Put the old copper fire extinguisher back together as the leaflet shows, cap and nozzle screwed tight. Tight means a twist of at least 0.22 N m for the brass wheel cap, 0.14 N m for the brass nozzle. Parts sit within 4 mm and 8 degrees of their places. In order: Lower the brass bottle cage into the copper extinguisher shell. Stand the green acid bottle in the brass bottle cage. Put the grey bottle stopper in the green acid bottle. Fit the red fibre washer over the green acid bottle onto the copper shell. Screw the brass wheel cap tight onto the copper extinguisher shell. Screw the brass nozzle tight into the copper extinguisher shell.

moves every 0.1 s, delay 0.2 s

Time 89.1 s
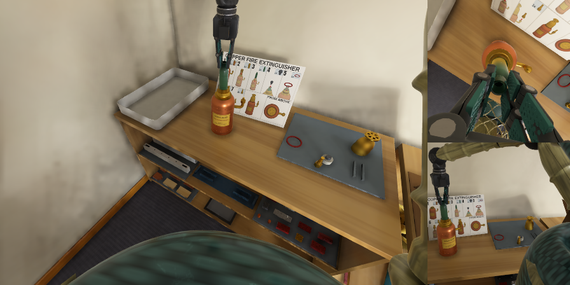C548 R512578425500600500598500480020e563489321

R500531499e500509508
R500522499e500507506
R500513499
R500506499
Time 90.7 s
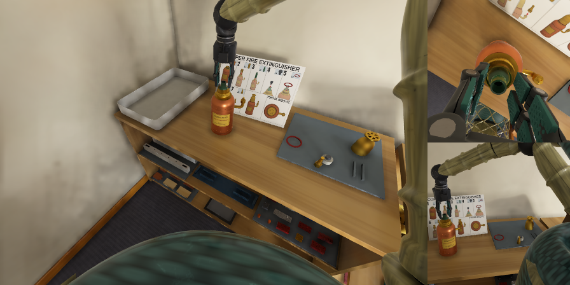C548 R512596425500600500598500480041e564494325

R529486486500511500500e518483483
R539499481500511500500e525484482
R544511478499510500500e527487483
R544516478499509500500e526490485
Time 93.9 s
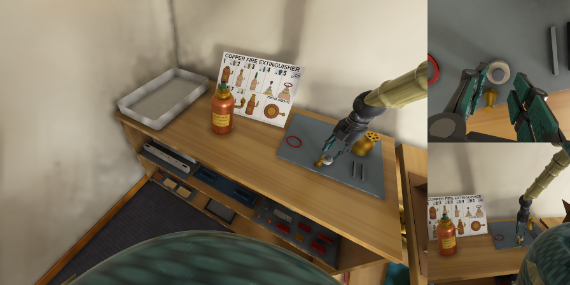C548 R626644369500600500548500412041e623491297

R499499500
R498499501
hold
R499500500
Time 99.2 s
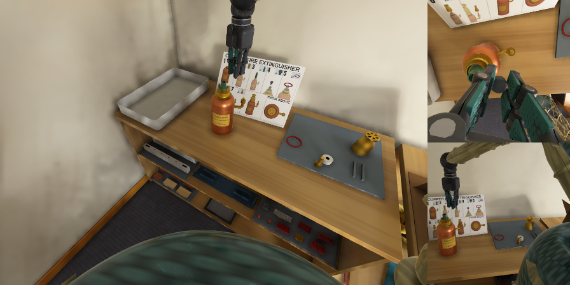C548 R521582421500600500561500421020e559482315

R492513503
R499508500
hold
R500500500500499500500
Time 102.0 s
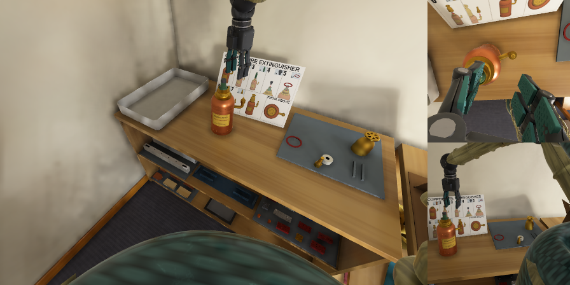C548 R527585420500600500563500422056e563483315

R546524485499500500504e528499494
R545524485e527501494
R545524485500501499504e528502494
R545523485
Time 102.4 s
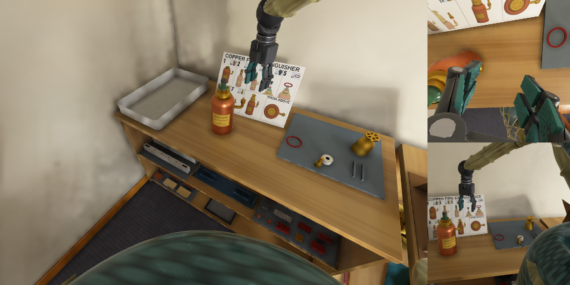C548 R547594414499600500563500422064e576481311

R545523485500500500504
R543524486
R542526486500500500505
R541529486500500499500e525509499
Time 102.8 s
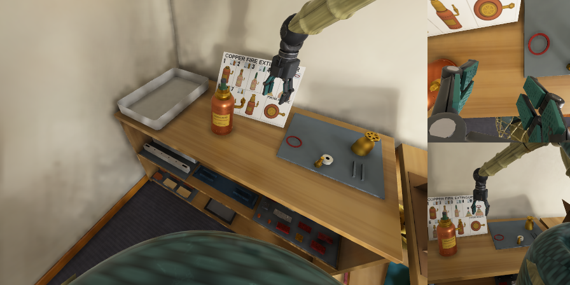C548 R567605407500600500563500422072e589482309

R540532487500500499505
R535537488
R531540490500500500505
R525544492e516521512
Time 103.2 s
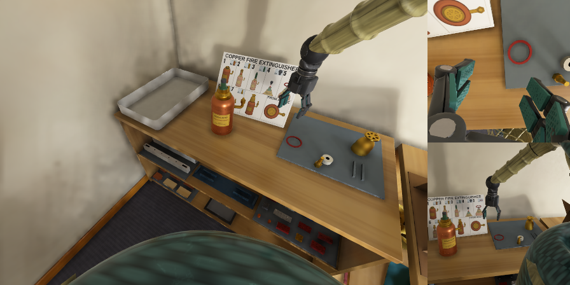C548 R585618402500600500563500422081e600486308

R520547493500500499504e512523515
R513547495
R508543497
R503532498
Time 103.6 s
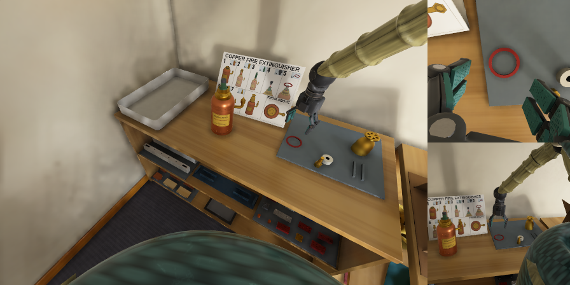C548 R596634398499600500563500422088e607495313

R500521499
R499509500
hold
R499499500
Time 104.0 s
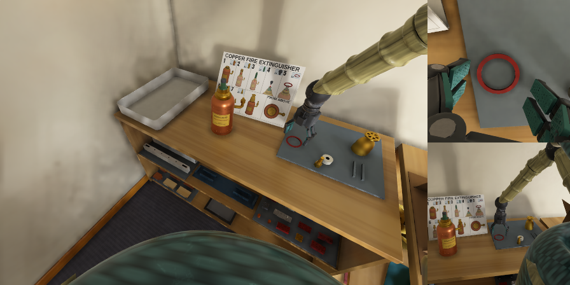C548 R599652397500600500563500422089e607503319

hold
R500501500
R500508502
R501515502
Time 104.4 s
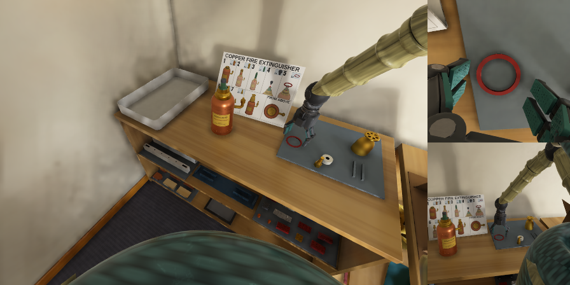C548 R599652397500600500563500422089e607503320

R501516502
R501514501500500500473
R500507500
R500502500e504503500
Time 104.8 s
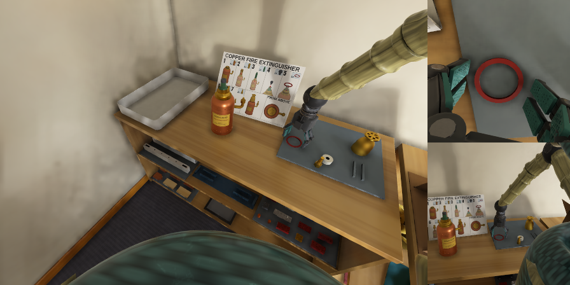C548 R599658398500600500563500422089e607507322

hold
R500502500
hold
hold
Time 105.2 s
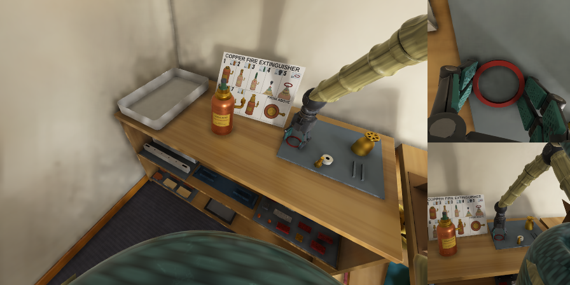C548 R599659398500600500563500422072e608508323

hold
hold
R499490500
R499476500
R495460502
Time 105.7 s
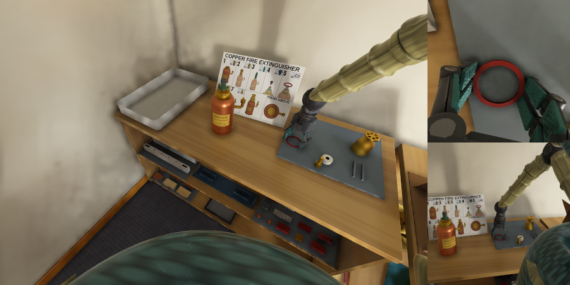C548 R599659398500600500563500422072e607508323

R490451502
R485449504e494473481
R480451506e492477483
R475454509e486479487
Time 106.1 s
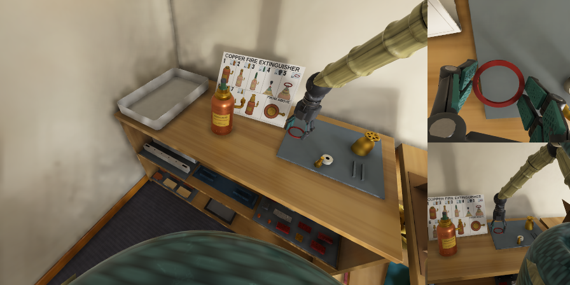C548 R596641399500600500563500422072e606499317

R469457510e482481491
R465461511e480484495
R462465512
R459468513
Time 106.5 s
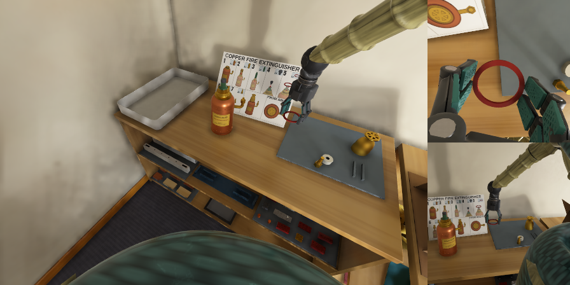C548 R585621402500600500563500422072e600489311

R455470514
R455472514e475494503
R455472514e477496503
R456472514
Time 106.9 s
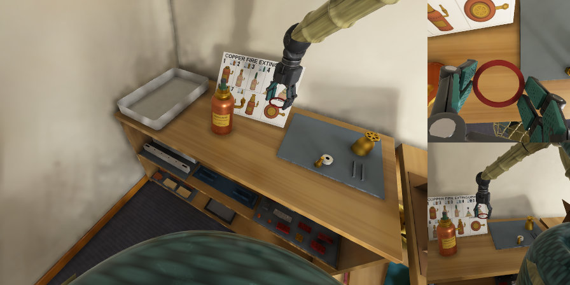C548 R566608408501600500563500422072e588484311

R457472514
R455472514
R455472514
R455473514e475501505
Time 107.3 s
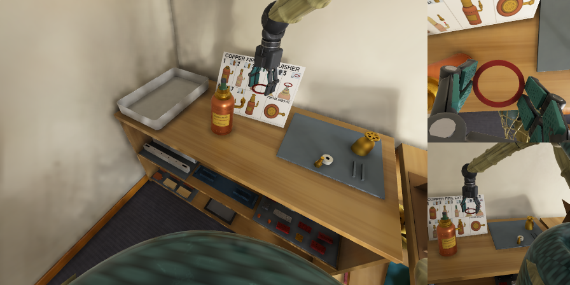C548 R547595414500600500563500422072e577482312

R455475514e476503507
R455480514e473506509
R454486514
R462500512
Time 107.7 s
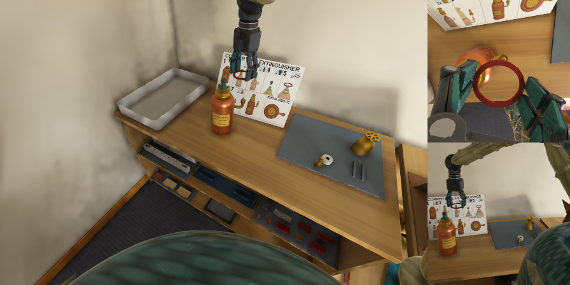C548 R527584420500600500563500422072e565482314

R472513509
R485519505
R495517501
R499509499
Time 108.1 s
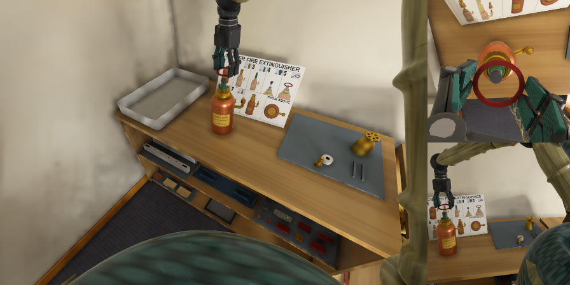C548 R513585425501600500563499422072e553487319

R500503499
hold
hold
R501508500
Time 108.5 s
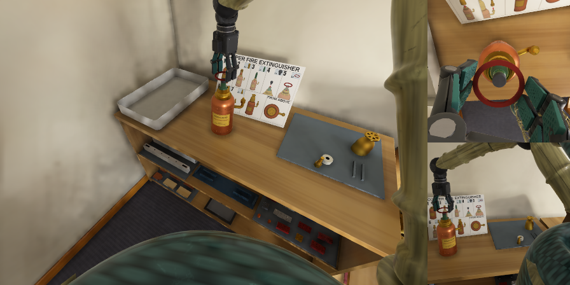C548 R512589425500600500563500422072e552488321

R501518500
R501527500e502509508
R501529500e503510509
R501524499
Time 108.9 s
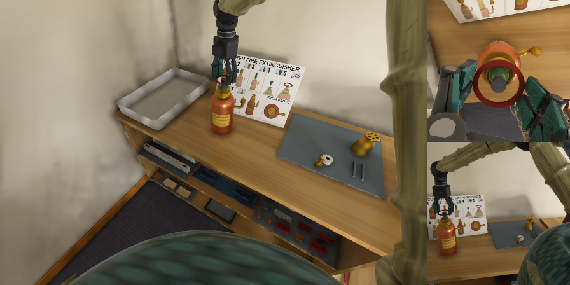C548 R512594425500600500563500422072e552490322

R499515499
R499506499
R500502500
hold
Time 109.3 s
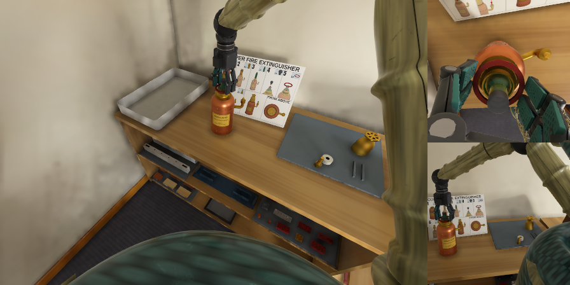C548 R512603425500600500563500422072e553493325

hold
hold
R499501499
R499504499
R499505500
